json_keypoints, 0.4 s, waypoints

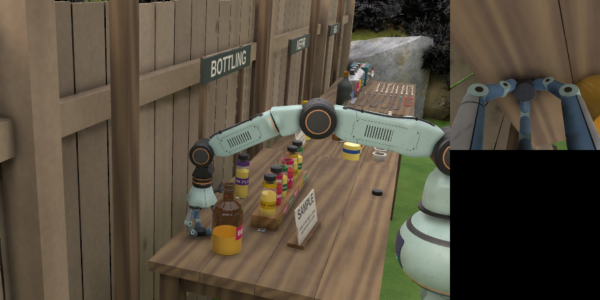R 669 130 15, 0 0 -100, -61 79 0, 32, tips 0 -24 145, 21 12 144, -20 12 144. Base. Camera 117 1528 743, 31 -90 -30, -94 -34 4
{"arm": {"points": [668.1, 130.3, 135.3, 684.5, 109.7, 15.4, 652.8, 150.7, 15.2], "thumb": [0.0, -24.2, 144.5], "index": [20.8, 11.6, 144.2], "middle": [-20.4, 12.0, 144.4]}, "base": [0.0, 0.0, 0.000]}

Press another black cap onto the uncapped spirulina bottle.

{"arm": {"points": [667.7, 129.3, 140.3, 679.5, 114.6, 20.3, 656.9, 143.8, 20.2], "thumb": [0.0, 2.3, 130.0], "index": [-11.4, -6.5, 121.9], "middle": [12.0, -6.9, 121.2]}, "base": [0.0, -0.1, 0.000]}
